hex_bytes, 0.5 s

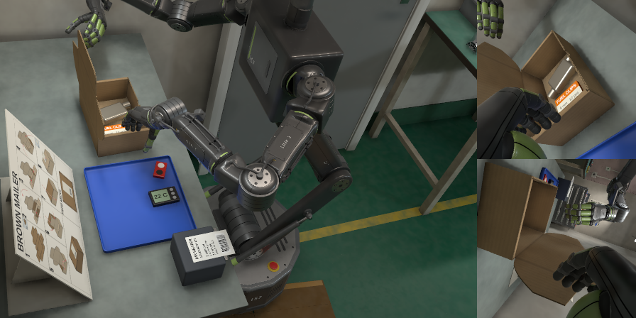R -288 1128 1441, -59 42 -69, 76 0 -65, 69, tips 15 5 124, 21 89 126, 4 88 125, -12 89 122, -28 91 109. L -54 1178 1101, -21 97 -9, 42 1 -91, 66, tips 14 -6 125, 21 -87 125, 4 -87 125, -13 -88 122, -28 -89 109. Base. Camera 2112, 14 73 66, 98 -19 0

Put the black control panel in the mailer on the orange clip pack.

80080080080080080047E800800800800800800800800800800800800800800800979D0582082A79585354980C7F180080281280380080080080080F800800800800800800800
